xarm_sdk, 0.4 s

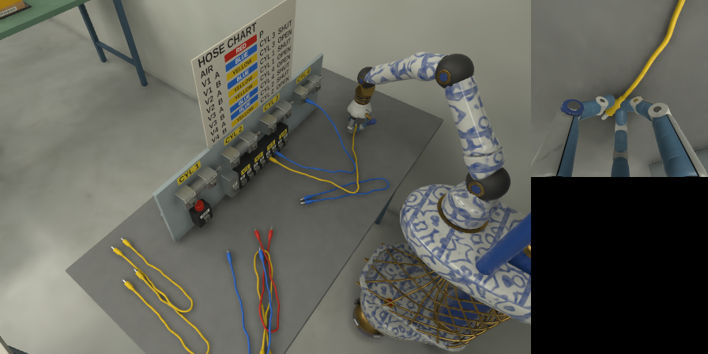R 548 -150 22, 0 1 -100, 86 51 0, 6, tips 0 -16 145, 6 7 144, -6 6 142. Base. Camera 184 897 1042, 38 -48 -79, -78 -62 0
arm.set_servo_cartesian([548.5, -150.1, 21.6, -180.0, -0.4, 120.6])
arm.set_gripper_position(37)
arm.move_thumb(0.0, -16.1, 145.1)
arm.move_index(5.8, 6.6, 143.6)
arm.move_middle(-5.7, 6.2, 141.7)
base.move(0.0, 0.0, 0.0)

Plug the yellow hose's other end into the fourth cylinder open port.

arm.set_servo_cartesian([548.5, -150.2, 47.1, -180.1, -0.4, 120.6])
arm.set_gripper_position(0)
arm.move_thumb(0.0, -1.1, 138.1)
arm.move_index(-8.2, -4.5, 133.6)
arm.move_middle(4.3, -2.8, 134.7)
base.move(-0.1, -0.2, 0.0)
